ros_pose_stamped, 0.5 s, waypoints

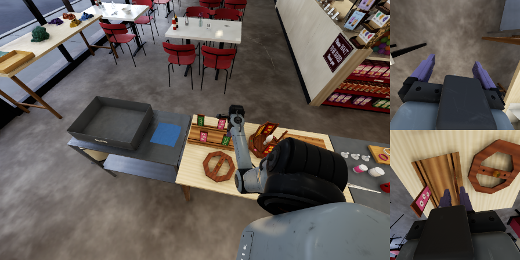R 206 -646 182, -1 0 -100, -22 98 0, 24. L 277 169 250, 18 0 -98, 0 -100 0, 94. Base. Head -66 55. Camera 190 -66 980, 24 -52 -82, -91 -41 0
right_pose: {position: {x: 0.2056, y: -0.6465, z: 0.1822}, orientation: {x: 0.111, y: -0.994, z: 0.001, w: 0.004}}
right_gripper: {position: 0.0239}
left_pose: {position: {x: 0.2773, y: 0.1688, z: 0.2495}, orientation: {x: -0.996, y: -0.001, z: -0.092, w: 0.002}}
left_gripper: {position: 0.0940}
base: {forward: 0.0000, left: 0.0000, turn_left: 0.000}
head: {pan: -1.149, tilt: 0.958}

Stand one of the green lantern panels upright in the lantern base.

right_pose: {position: {x: 0.2088, y: -0.6450, z: 0.1560}, orientation: {x: 0.113, y: -0.994, z: 0.001, w: 0.002}}
right_gripper: {position: 0.0000}
left_pose: {position: {x: 0.2768, y: 0.1684, z: 0.2493}, orientation: {x: -0.996, y: -0.001, z: -0.092, w: 0.001}}
base: {forward: -0.0001, left: 0.0000, turn_left: 0.000}
